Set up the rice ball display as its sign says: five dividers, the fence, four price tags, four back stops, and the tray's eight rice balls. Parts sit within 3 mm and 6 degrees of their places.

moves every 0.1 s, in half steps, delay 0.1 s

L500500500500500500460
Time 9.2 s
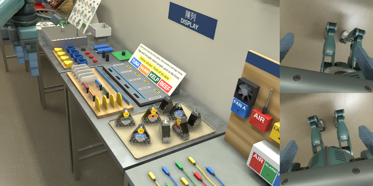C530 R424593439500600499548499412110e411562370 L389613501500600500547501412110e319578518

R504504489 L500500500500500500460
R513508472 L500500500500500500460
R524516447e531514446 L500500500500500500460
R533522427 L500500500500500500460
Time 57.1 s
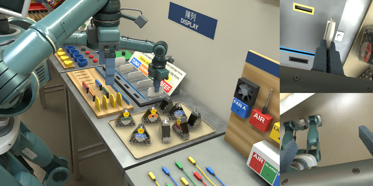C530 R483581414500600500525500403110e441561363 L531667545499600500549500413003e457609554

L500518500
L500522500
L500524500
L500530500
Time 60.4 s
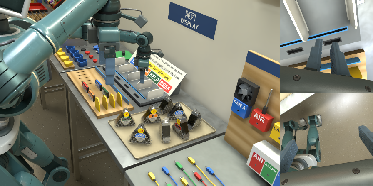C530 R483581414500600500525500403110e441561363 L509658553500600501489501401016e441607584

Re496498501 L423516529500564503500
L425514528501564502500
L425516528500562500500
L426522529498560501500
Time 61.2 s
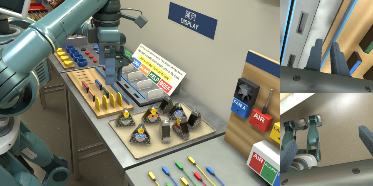C530 R483581414500600500525500403110e441561363 L479666565500600501418501443016e415610603

L476516509500520503500
L490508503
L498502501500502500500
L500500500
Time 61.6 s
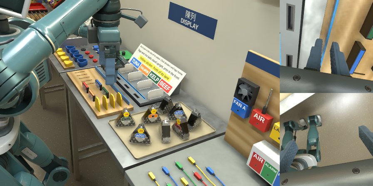C530 R483581414500600500525500403110e441561363 L476668566499600501413500451016e412610604

hold
hold
L500508500
L500518500
L500524500
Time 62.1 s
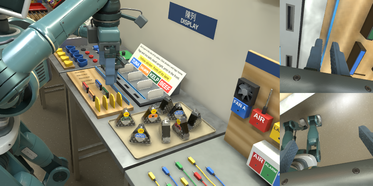C530 R483581414500600500525500403110e441561363 L476670566499600501413500450016e412611604

L500526500
L500522500
L500516500
L500508500
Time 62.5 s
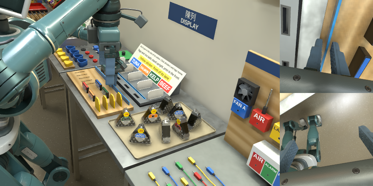C530 R483581414500600500525500403110e441561363 L476674566499600501413500450016e412613604

hold
L500500500499500498484
hold
L500500500500500500500
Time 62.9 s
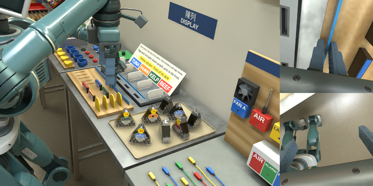C530 R483581414500600499525500403110e441561363 L476675566500600500413500450003e412613604

hold
hold
hold
L500480500
L505462503
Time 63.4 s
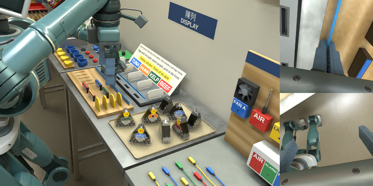C530 R483581414500600499525500403110e441561363 L476672566500600500413500450003e412613604

L531460519
L559470538
L577486548
L580500551e550496475
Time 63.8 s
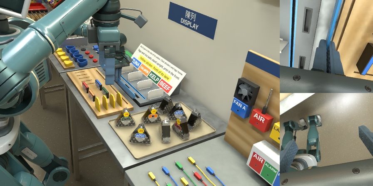C530 R483581414500600499525500403110e441561363 L487667573499600500413499450003e418611601

L563508539e539498479
L541510526e524498486
L517510512e512502493
hold
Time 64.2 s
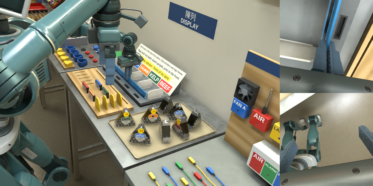C530 R483581414500600500525500403110e441561363 L496669579500600500413500450003e424611598

L500500500
hold
hold
L503504500
L503508500
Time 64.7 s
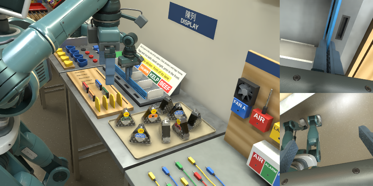C530 R483581414500600499525500403110e441561363 L497669579500600500413500450003e424611598

L503512500
L500514500
L500516500
L500516500
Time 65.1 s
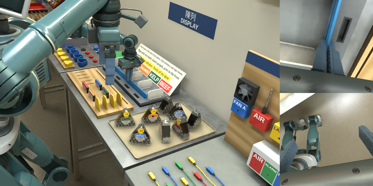C530 R483581414500600500525500403110e441561363 L497673579500600500413500450003e424612597

L500512500
L500506500
hold
L500502500
hold
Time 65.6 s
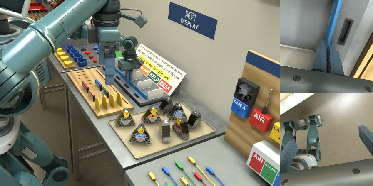C530 R483581414500600500525500403110e441561363 L497674579500600500413500450003e424613597

hold
L500502500500500500513
hold
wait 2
L500488500
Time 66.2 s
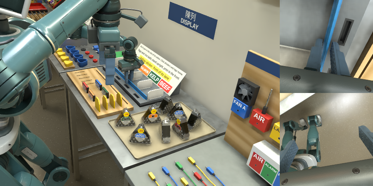C530 R483581414500600500525500403110e441561363 L497674579500600500413500450016e424613597

L497466500
L475448492
L437442473
L403454460501500502506
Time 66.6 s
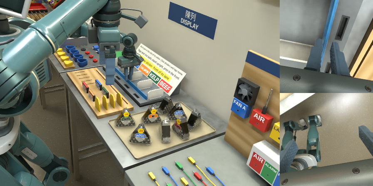C530 R483581414500600500525500403110e441561363 L493666577500600500413500450016e420610600

L384474452
L381496452e420492531
L390510456e429492524
L411516464498500501500
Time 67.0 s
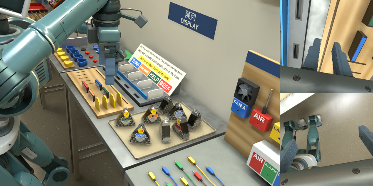C530 R483581414500600500525500403110e441561363 L470662568500600501413501450022e404608607

L441520475
L469516487
L488508494
hold
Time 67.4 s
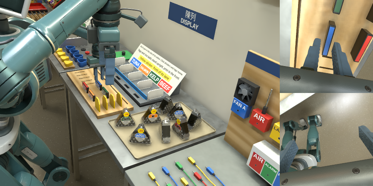C530 R483581414500600500525500403110e441561363 L459665564500600501413501450022e399608608

hold
L500512500
L500526500
L500532500
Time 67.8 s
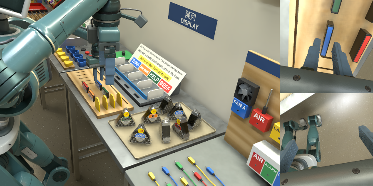C530 R483581414500600500525500403110e441561363 L459667563500600501413500450022e399609608

L502530499
L502524499
L500516500
L500508500
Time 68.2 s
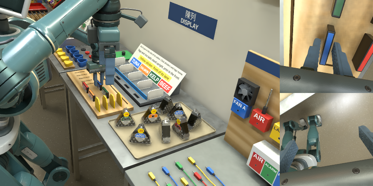C530 R483581414500600500525500403110e441561363 L459673563500600501413500450022e399611608

hold
hold
L500500500500500500478
hold
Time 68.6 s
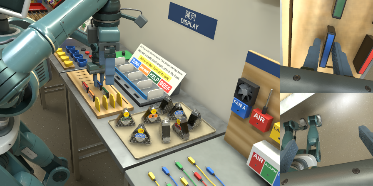C530 R483581414500600500525500403110e441561363 L459673563500600501413500450021e399611608

hold
hold
hold
hold
L500480500
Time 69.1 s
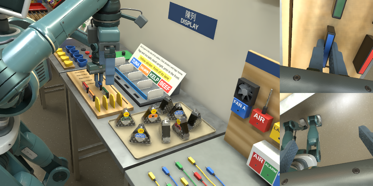C530 R483581414500600500525500403110e441561363 L459673563500600501413500450011e399611608

L501460507
L507452541
L514460578
L520474607
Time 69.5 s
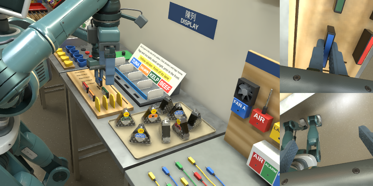C530 R483581414500600500525500403110e441561363 L460666569500600501413500450011e395608609

L524488625
L524500632
L523506630
L523512620e503496500
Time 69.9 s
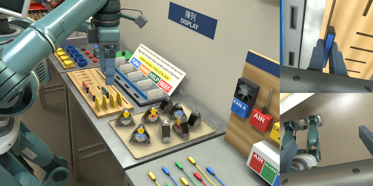C530 R483581414500600500525500403110e441561363 L465664595499600499413499450011e391607609

L520516605
L515516573
L508516545
L504510520
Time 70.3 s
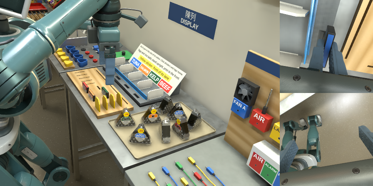C530 R483581414500600500525500403110e441561363 L468667614500600499413499450011e394608609

L502504506
hold
hold
L500504500
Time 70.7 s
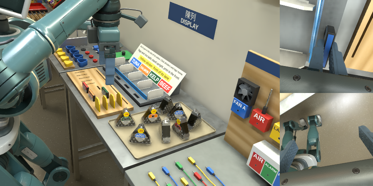C530 R483581414500600500525500403110e441561363 L469667616500600500413500450011e394608609

L502510499
L502514499
L499516498
L499520498
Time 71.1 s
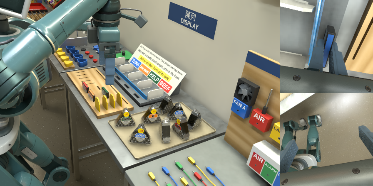C530 R483581414500600499525500403110e441561363 L469670615500600500413500450011e395608609

L500526500
L500532500
L500538500
L500540500
